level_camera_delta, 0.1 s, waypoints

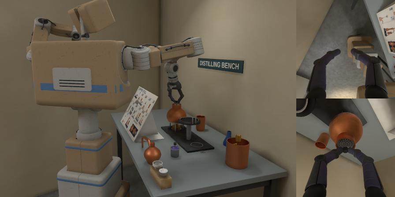R 182 320 1444, 18 94 30, -85 0 53, 9, tips 0 -14 146, 0 12 146. L -476 173 1580, 0 100 0, 97 0 -25, 26, tips 0 22 146, 0 -21 147. Base. Camera 525, 0 21 98, 100 1 0

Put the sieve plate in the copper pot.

R500510500500499500491t500507497i500488495 L499500500499502501499t500500500i500501500 B500500501
